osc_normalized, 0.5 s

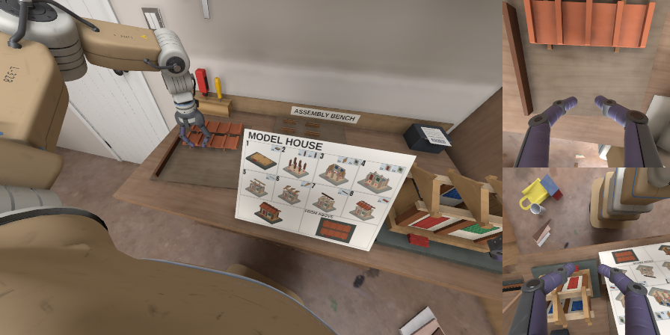R 293 -295 288, -1 0 -100, 1 100 0, 34, tips 0 -25 146, 0 25 147. L 434 417 120, 0 1 -100, 38 -93 -1, 26, tips 0 21 146, 0 -22 147. Base. Head 25 50. Camera 89 33 551, 58 27 -77, 42 -91 0

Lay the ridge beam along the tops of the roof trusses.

[0.001, 0.002, 0.000, 0.000, 0.000, 0.000, 0.46, 0.000, 0.000, 0.000, 0.000, 0.000, 0.000, -0.245, 0.690, -0.204, -0.026, -0.002, -0.091, 0.59, 0.000, 0.000, 0.000, 0.000, 0.000, 0.000, 0.000, 0.000, 0.000, 0.000, 0.000]
